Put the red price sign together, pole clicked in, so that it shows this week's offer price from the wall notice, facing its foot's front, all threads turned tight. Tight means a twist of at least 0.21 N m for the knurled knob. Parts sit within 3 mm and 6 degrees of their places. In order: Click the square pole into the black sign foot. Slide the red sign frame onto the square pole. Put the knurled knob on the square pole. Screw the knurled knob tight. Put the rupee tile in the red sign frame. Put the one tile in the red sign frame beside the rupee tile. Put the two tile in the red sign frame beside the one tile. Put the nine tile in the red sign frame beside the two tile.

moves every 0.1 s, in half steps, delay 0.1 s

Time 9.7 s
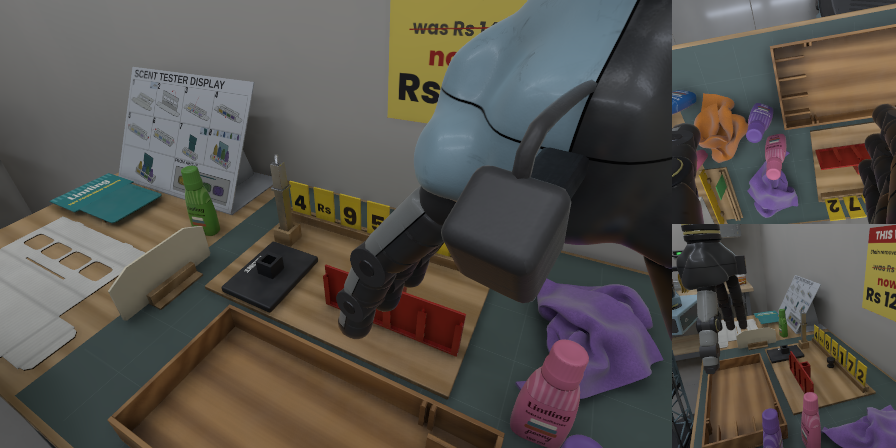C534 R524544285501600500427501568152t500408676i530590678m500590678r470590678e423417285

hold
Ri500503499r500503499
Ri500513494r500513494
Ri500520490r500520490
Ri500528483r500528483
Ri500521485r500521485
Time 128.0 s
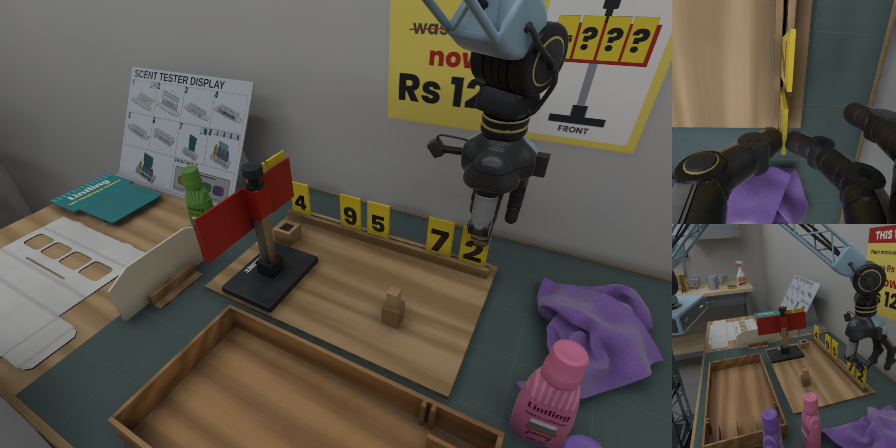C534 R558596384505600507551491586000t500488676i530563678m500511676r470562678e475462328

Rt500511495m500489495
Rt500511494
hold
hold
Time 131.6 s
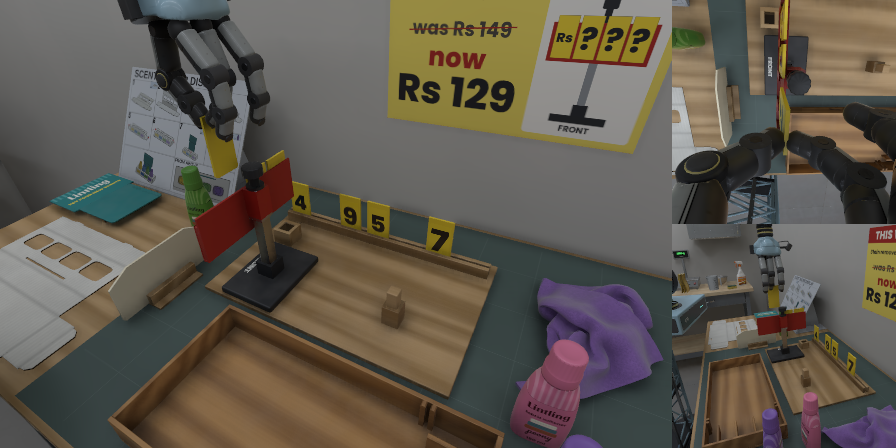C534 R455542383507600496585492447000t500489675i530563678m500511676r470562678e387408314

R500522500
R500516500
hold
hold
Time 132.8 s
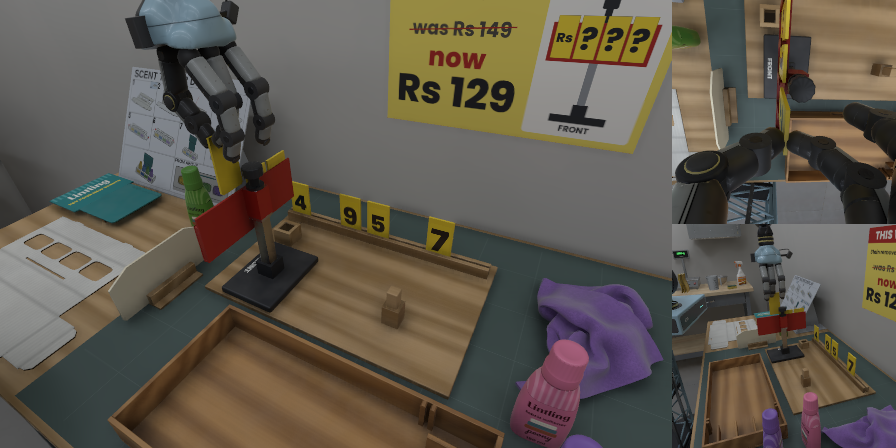C534 R456548383507600496585492448000t500489675i530563678m500511676r470562678e391409317

R502510499
R503510497
R503512497
R502512499
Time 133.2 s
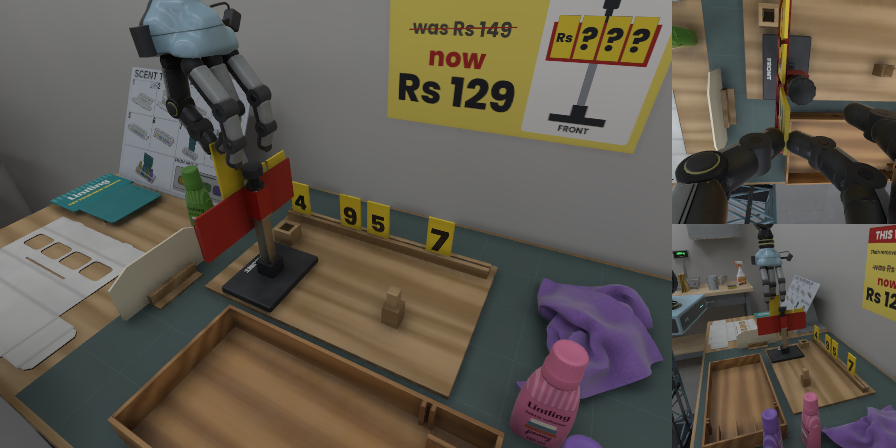C534 R457551383507600496585492448000t500489675i530563678m500511676r470562678e392409318

R500512500
R500510500
R500510500
R500510500502500499500
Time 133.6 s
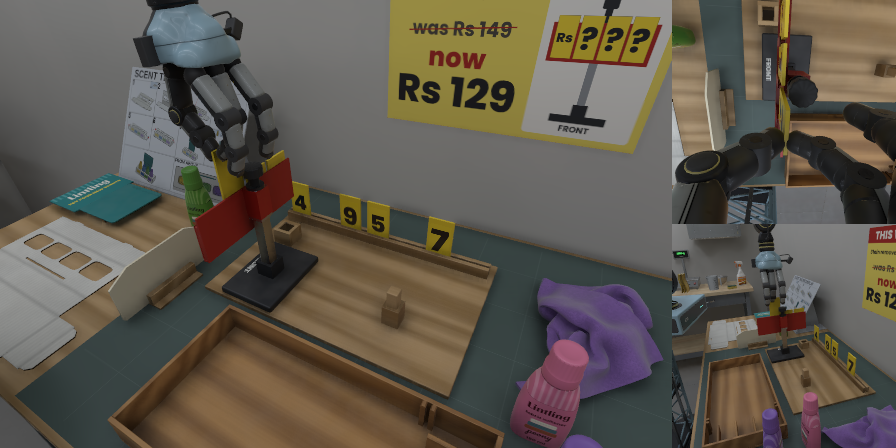C534 R457553383507600496585492448000t500489675i530563678m500511676r470562678e394409319

R500508500
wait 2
R500500500
hold
R500512500
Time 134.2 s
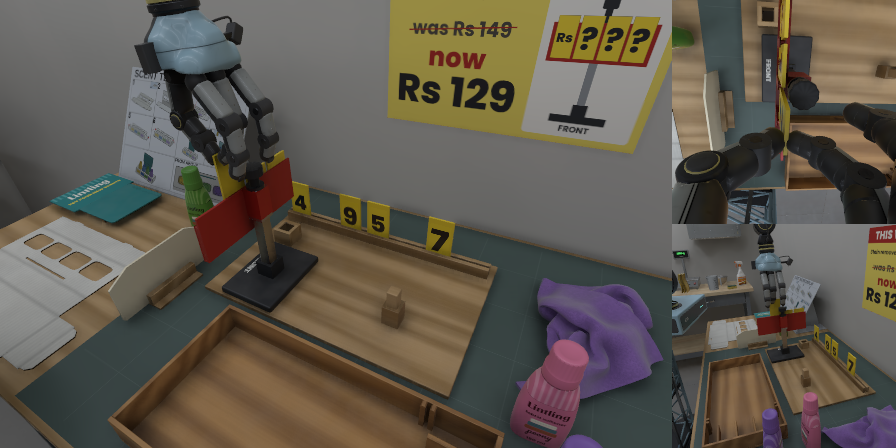C534 R457555383507600497585492448000t500489675i530563678m500511676r470562678e394409320

R500530500e525508510
R500544500498500501500
R502546499
R498540501
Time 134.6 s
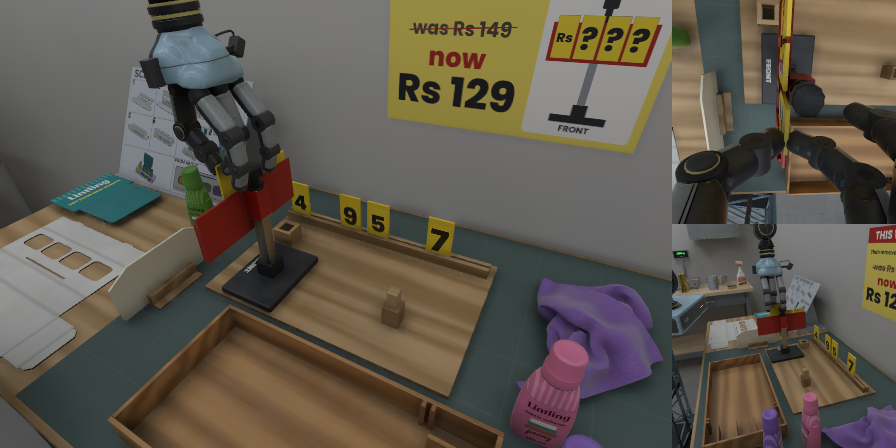C534 R457560383507600496585492448000t500489675i530563678m500511676r470562678e399411322

R497530500
R500522500
R502514499
R500508500
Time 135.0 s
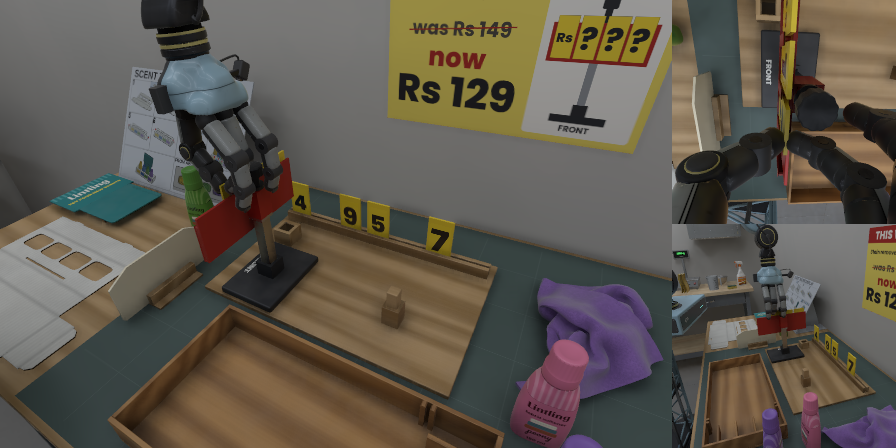C534 R457567383507600496585492448000t500489675i530563678m500511676r470562678e403412326

R500502500
hold
hold
Rt500491499m500505499
Rt500493498
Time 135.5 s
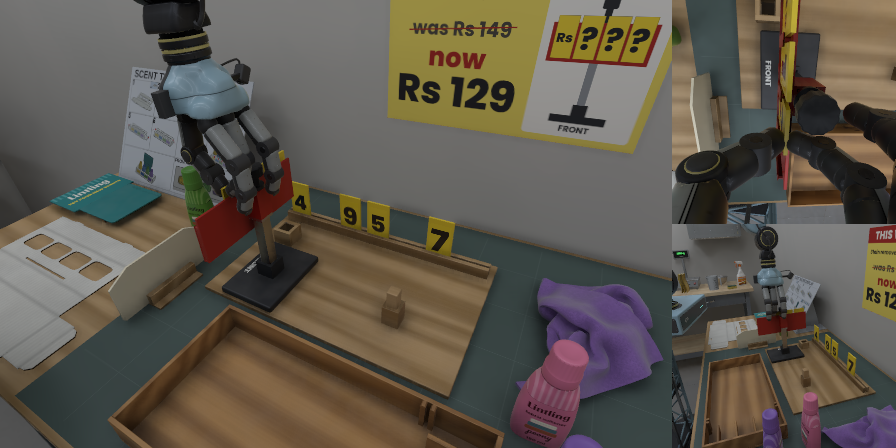C534 R457568383507600496585492448000t500490675i530563678m500511675r470562678e404413326

Rt500494498
Rt500490501m500507501
Rt500493502m500506502
Rm500504502
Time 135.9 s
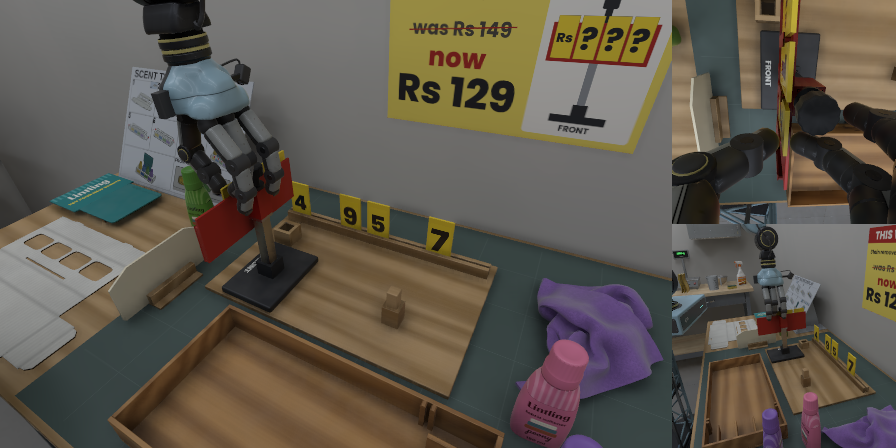C534 R457568383507600496585492448012t500482673i530563678m500517675r470562678e404413326

Rm500501502
Rt500500501m500500502
hold
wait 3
R500482500
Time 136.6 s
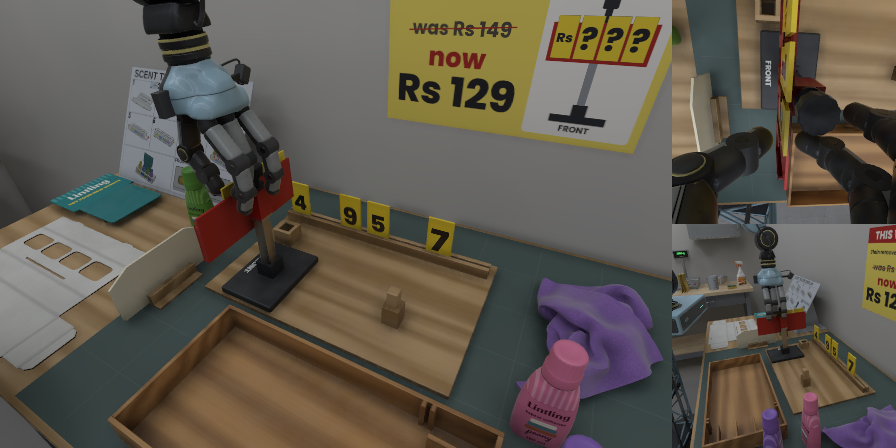C534 R457568383507600496585492448020t500477676i530563678m500521678r470562678e404413326

R500462500500498500500
R501440502500488500500
R507430505500476500500
R527428519500460500500
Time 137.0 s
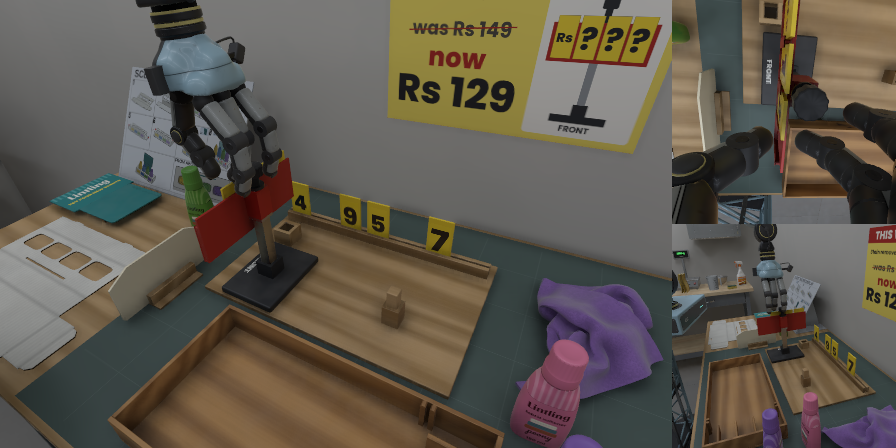C534 R457559383507600497588492453020t500477676i530563678m500521678r470562678e399411322

R547438533500448500500
R566472549498442501500
R577510555498442501500
R579540558500442500500
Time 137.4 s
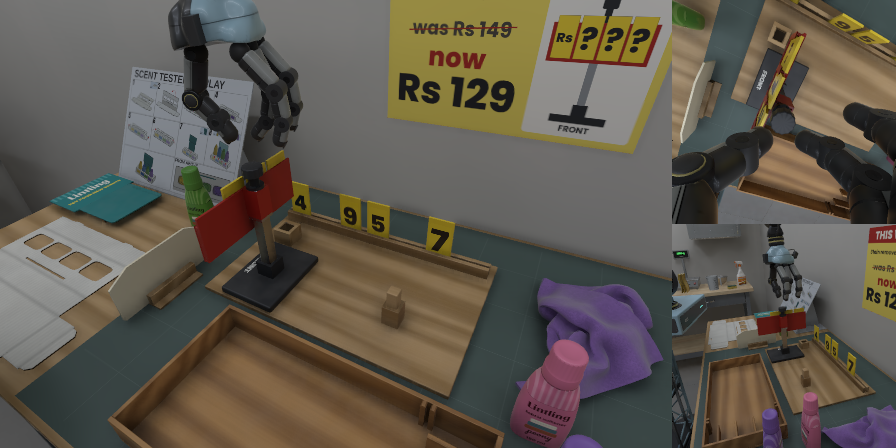C534 R468549391508600499599492490020t500477676i530563678m500521678r470562678e399411321

R575552554502444499500
R571560549502444499500
R567564548502442499500e597548530
R565570547502442499500e599552526
